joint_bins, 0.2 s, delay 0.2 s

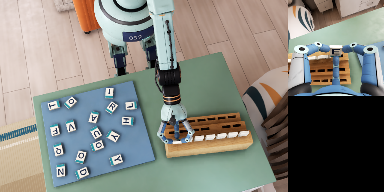R joints -2 35 112 14 -20 125, 645 1 139, 75 -6 -66, -51 -68 -52, 29, tips 0 -26 133, 21 13 133, -14 9 130. Torso joints 316. Base. Camera 939 -200 1291, -39 10 -91, 26 97 0

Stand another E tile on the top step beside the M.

129 133 134 121 104 133 25 128 128 128 128 128 128 128 128 128 128 128 128 128
